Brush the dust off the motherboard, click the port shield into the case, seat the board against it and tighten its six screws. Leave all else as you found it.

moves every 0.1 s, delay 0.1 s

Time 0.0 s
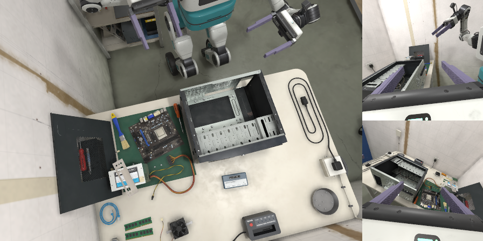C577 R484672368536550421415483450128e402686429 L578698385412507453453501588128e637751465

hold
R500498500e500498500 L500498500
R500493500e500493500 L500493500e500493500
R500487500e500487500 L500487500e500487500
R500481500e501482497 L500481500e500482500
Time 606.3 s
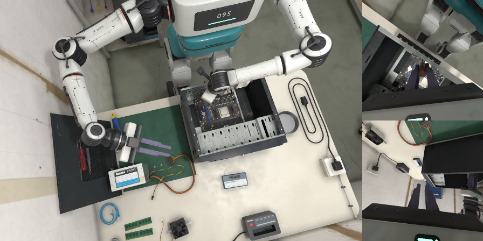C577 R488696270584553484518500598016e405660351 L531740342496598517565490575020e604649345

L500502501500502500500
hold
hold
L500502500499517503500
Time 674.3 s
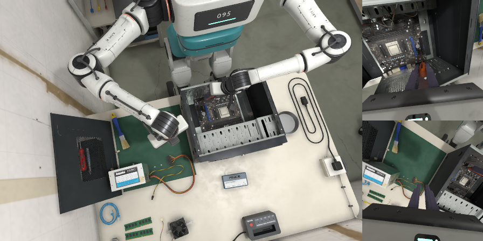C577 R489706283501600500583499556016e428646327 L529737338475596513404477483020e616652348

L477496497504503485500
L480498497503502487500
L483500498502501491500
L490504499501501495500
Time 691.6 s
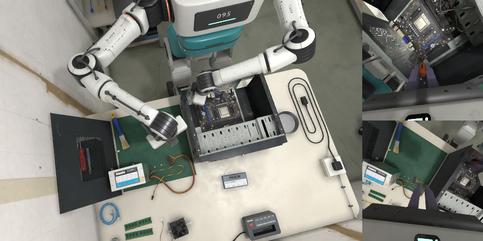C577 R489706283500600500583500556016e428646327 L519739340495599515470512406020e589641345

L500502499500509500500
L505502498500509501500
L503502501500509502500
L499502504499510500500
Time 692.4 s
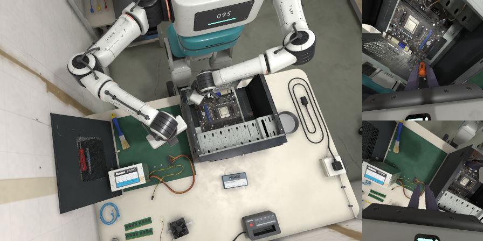C577 R489706283500600500583500556016e428646327 L519739339495599516444511418020e590643344

L500502501499509500500
L499502495500509500500
L500502497500509501500
L502502501499509501500
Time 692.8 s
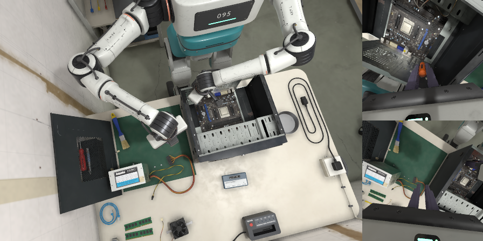C577 R489706283500600500583500556016e428646327 L519739339496599516434510426020e590644344

hold
L502502501499502500500
hold
hold
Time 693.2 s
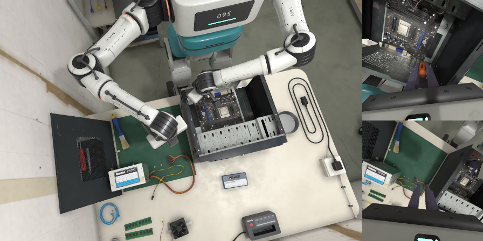C577 R489706283500600500583500556016e428646327 L519739340495599515429507430020e591644344

L500500500
L499498500
L500498500500500499500
L502499501
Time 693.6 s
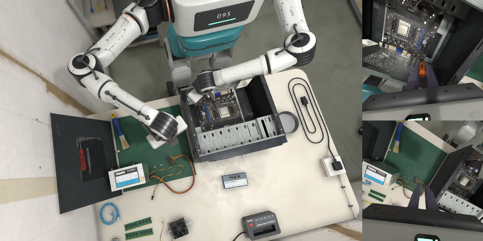C577 R489706283500600500583500556016e428646327 L519738340496599515429508430020e590644344

hold
hold
hold
L500502499500504500500
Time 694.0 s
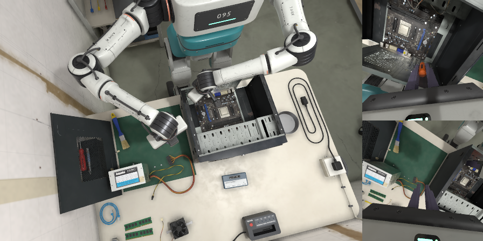C577 R489706283500600500583500556016e428646327 L519738340496599515429508430020e590643344

L501503499500507501500
L503503500500508502500
L504502501499509502500
L499502501499510501500
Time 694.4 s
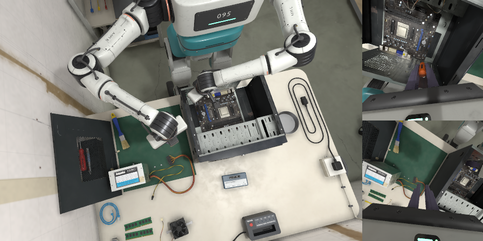C577 R489706283500600500583500556016e428646327 L520739340495599515422506438020e592645344

L494502501500509500500
L498502499500509500500
L505502497499509502500
L503502501499509503500
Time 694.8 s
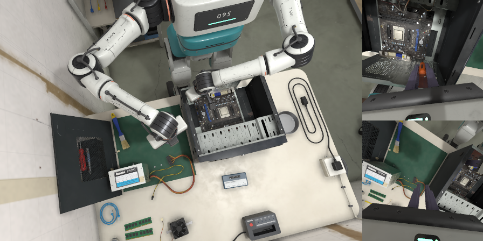C577 R488706283500600500583500556016e428646327 L519739340497599516414505450020e591646344

L498502504499509501500
L498501500499509500500
L501500495500509501500
L502500499501509502500
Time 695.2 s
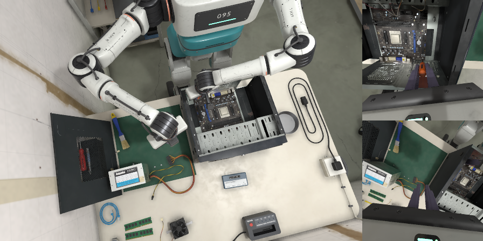C577 R488706283500600500583500556016e428646327 L519739340497599515408503462020e591647344

L501500505499509502500
L499500502498509501500
L498500496500509501500
L501500498501509501500
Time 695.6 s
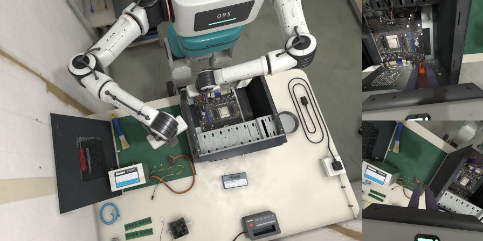C577 R489706283500600500583500556016e428646327 L520739340497599515403500475020e591648344

L504500503499509502500
L503500503499509502500
L500500499501508501500
L499500499501505499500
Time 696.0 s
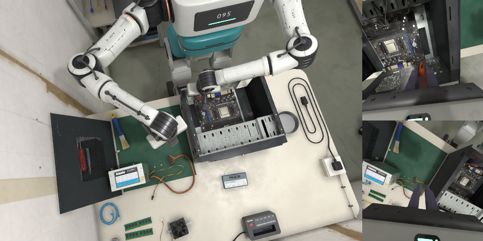C577 R489706283500600500583500556016e428646327 L520739340495599514401497488020e593648344

L499500500
hold
hold
L500501500499524504500
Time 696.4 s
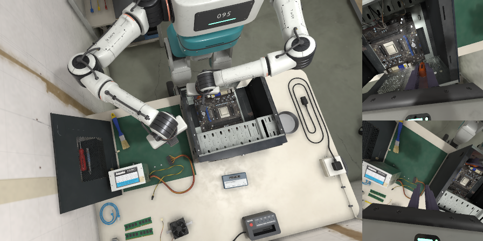C577 R489706283500600500583500556016e428646327 L520739340496599515400497491020e592648344

L500501500498548507500
L501501500498556508500
L501501499498556509500
L501501499498556509500
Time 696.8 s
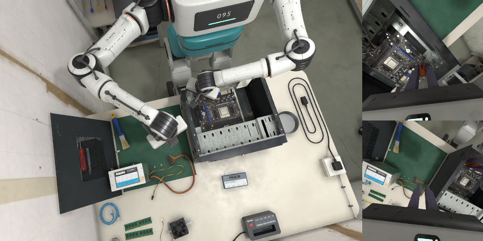C577 R489706283500600500583500556016e428646327 L520739340496599515418489556020e594652344

L501501499498556508500
L500501499498556508500
L500502499498557509500
L500501499498557509500
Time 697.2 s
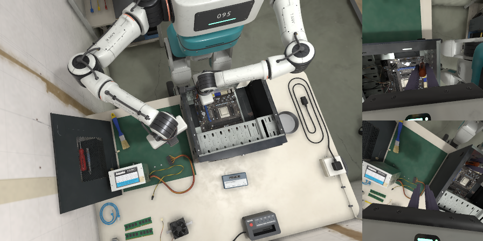C577 R489706283500600500583500556016e428646327 L520739340496599515490484598020e594656343

L500501499497556509500
L500501499497556509500
L500501499497557508500
L499501499498557508500
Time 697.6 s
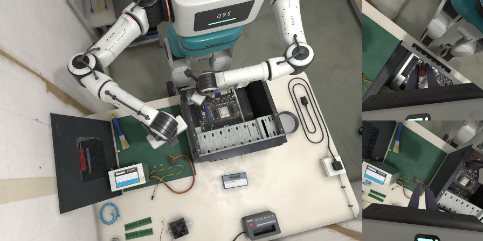C577 R489706283500600500583500556016e428646327 L520739339496599515570492571020e595659344

L499501499498556508500
L499501500497556509500
L499501500497557509500e499502500
L499501500497557509500
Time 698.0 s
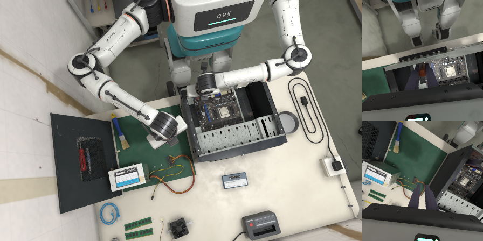C577 R489706283500600500583500556016e428646327 L520739339496599515600505494020e595661344

L499501500497556509500
L499501500497556509500
L499501500497553508500
L499501500498533505500
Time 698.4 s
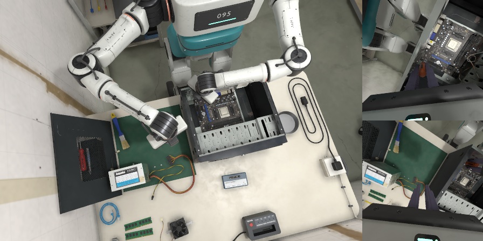C577 R489706283500600500583500556016e428646327 L520739339496599516560515421020e595663344

hold
hold
hold
L500499500500490499500
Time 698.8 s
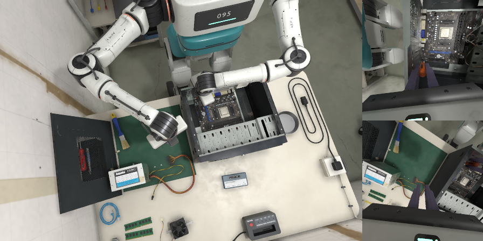C577 R489706283500600500583500556016e428646327 L519739339496599515543516411020e595663344

L500497500500481497500
L500496500500484498500
L500497500500489498500
L500498500501475496500
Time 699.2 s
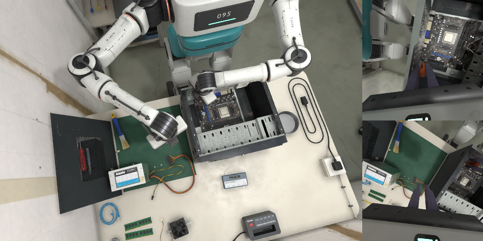C577 R489706283500600500583500556016e428646327 L520738339496599515561514422020e595662344

L500499500502455493500
L500500500502446492500
L500500500502445492500e501494500
L501500500503445492500
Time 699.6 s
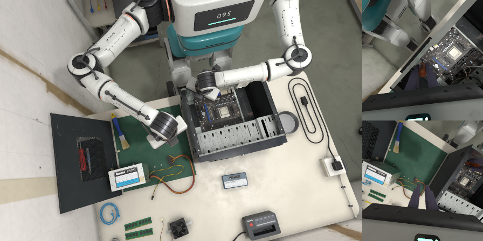C577 R489706283500600500583500556016e428645327 L520738339496599515599506487020e595660344

L501500500503444492500
L501500500502444492500
L501499500502445491500e499491499
L500500501502445491500
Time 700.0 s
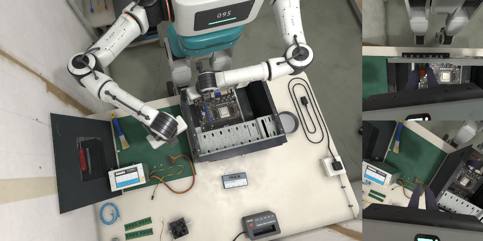C577 R489706283500600500583500556016e428646327 L520738339496599515582495557020e595657344

L500500500502444492500
L500499500502444492500
L501499500502444492500
L500500501502444491500
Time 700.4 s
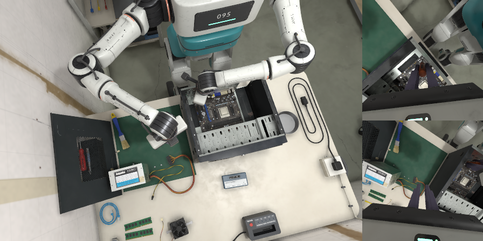C577 R489706283500600500583500556016e428646327 L520738339496599515510485598020e595655344

L500500501502445491500
L499500501502445492500
L499500501502444492500
L500500500502444491500
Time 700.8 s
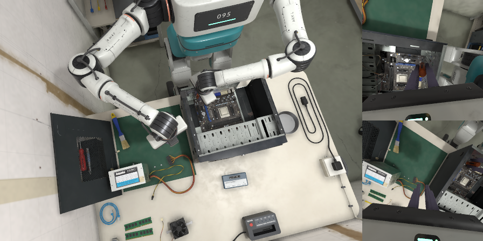C577 R489706283500600500583500556016e428646327 L520738340496599515432486572020e594651344

L500499500502445491500
L499500501502445492500e496487501
L499500500502444492500
L499500500502444492500
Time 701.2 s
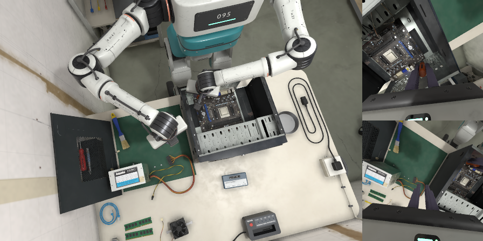C577 R489706283500600500583500556016e428646327 L520738340496599515400497495020e592646344

L500501500502448492500
L500501500502468495500
L500500500501489498500
L500500500
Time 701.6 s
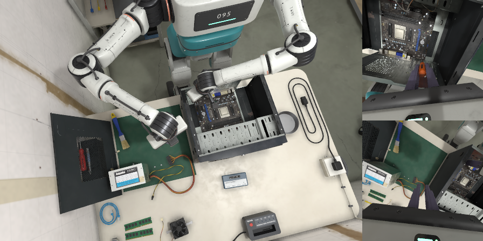C577 R489706283500600500583500556016e428646327 L520738340496599515421506439020e590644344

hold
hold
L500501499
L500503499
L499503497500501500500
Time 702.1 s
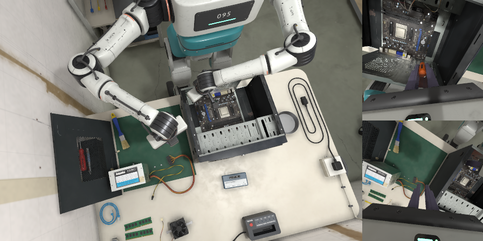C577 R489706283500600500583500556016e428646327 L520739340496599515421506439020e590644344

L498501496
L501500500
L504500504498500501500
L500500502
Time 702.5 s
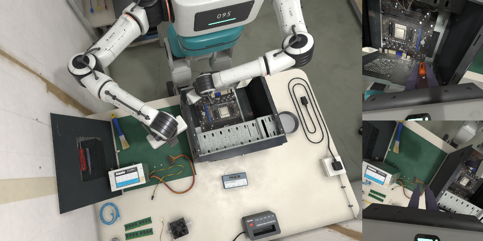C577 R489706283500600500583500556016e428646327 L520739340496599516420506440020e591644344

L496500498
L499500498
L505500500
L504500500
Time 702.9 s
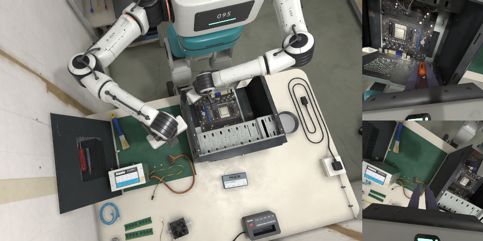C577 R488706283500600500583500556016e428646327 L519739340496599516420506440020e591644344

L500500500
L498500500500501498500
hold
hold
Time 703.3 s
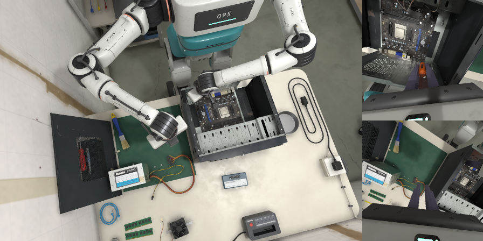C577 R489706283500600500583500556016e428646327 L519739340496599515420506441020e590644344

hold
L501501500499524504500
L501501500498549508500
L501501500498557509500
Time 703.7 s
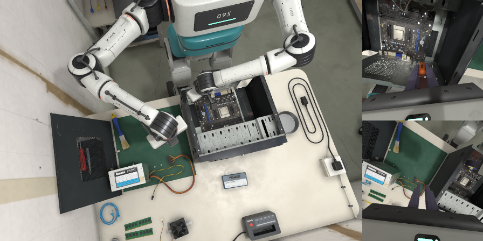C577 R489706283500600500583500556016e428646327 L520739340496599515407502463020e592647344

L500501500498557509500
L501501500497557509500
L501501500497557509500
L501501500498558509500
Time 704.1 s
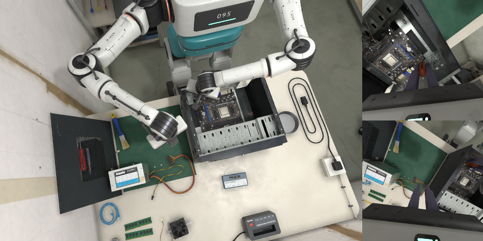C577 R489706283500600500583500556016e428646327 L520739340496599515412489547020e594652344

L500501499498558508500
L500501499498557509500
L500501499498557509500
L500501499497558509500e501504500
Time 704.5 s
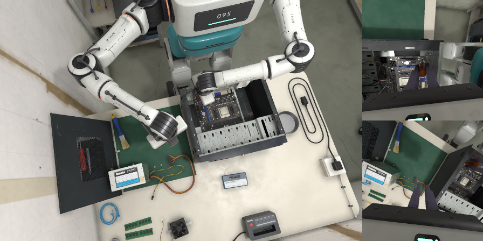C577 R489706283500600500583500556016e428646327 L520740340496599516482484597020e595656343

L500501500497558509500
L500501499498557509500
L500501499498557509500
L499501499498558509500
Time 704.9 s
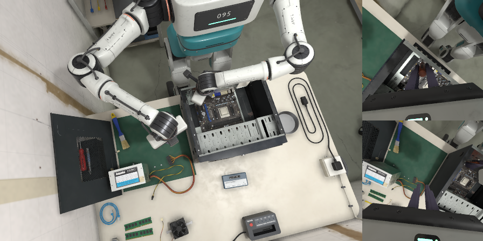C577 R489706283500600500583500556016e428646327 L520740339496599516565491576020e595658344

L499501500497558509500
L499501500497557509500
L499501500497557509500
L499501500497558509500
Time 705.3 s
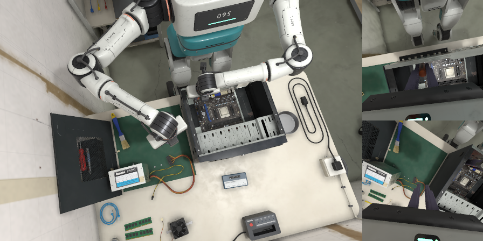C577 R489706283500600500583500556016e428646327 L520740339496599516600504499020e595661344

L499501500497558509500
L499501500497558509500
L499501500498554508500
L499501500498533505500
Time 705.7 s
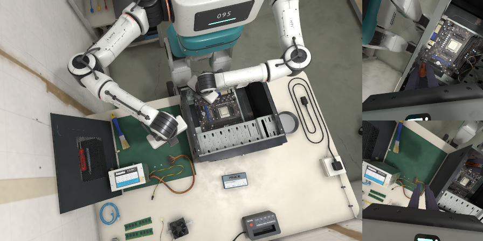C577 R489706283500600500583500556016e428646327 L520740339496599516562515423020e595663344

L500501500499511502500
L500501500
hold
hold
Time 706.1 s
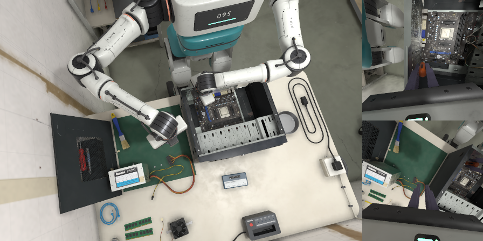C577 R489706283500600500583500556016e428646327 L520740339496599516545516412020e595663344

L500499500500491498500
L500497500500481497500
L500496500500484498500
L500497500500491499500
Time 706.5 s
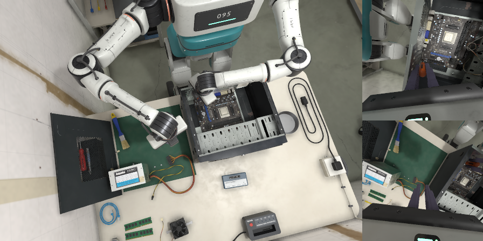C577 R489706283500600500583500556016e428646327 L520739339496599515561514422020e595662344

L500498500501478496500
L500499500502458493500e497492499
Re501496500 L500500500502447492500
L501500500502445492500
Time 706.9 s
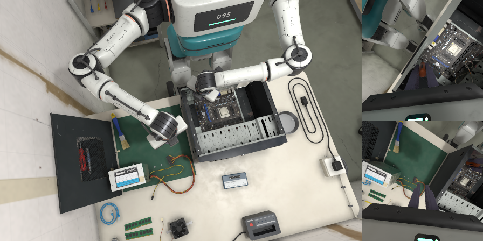C577 R488707283500600500583500556016e428645327 L520738339497599515593509465020e595659344

L501500500502445492500
L501500500502444492500
L500499500502444492500
L501500500503445492500
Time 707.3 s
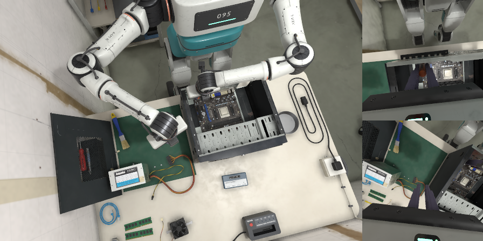C577 R489706283500600500583500556016e428645327 L520738339496599515588496547020e595657344

L501500500503445492500
L500500500502444491500
L500500501502444491500
L500500501502445492500
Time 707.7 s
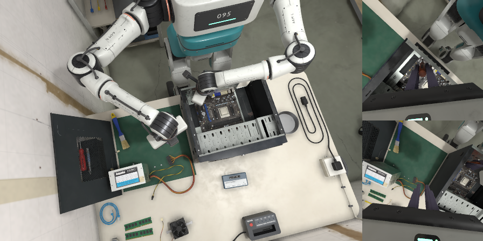C577 R489706283500600500583500556016e428645327 L520738340496599515512485598020e594654343

L500499501502445492500
L500499500502444491500
L500500501502444491500
L500500501502445492500
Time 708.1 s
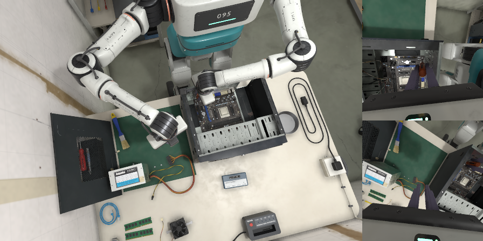C577 R489706283500600500583500556016e428645327 L520738340496599515433486573020e594651344

L499499500502445492500
L499500500502444491500
L499500500502444491500
L499499500502445492500
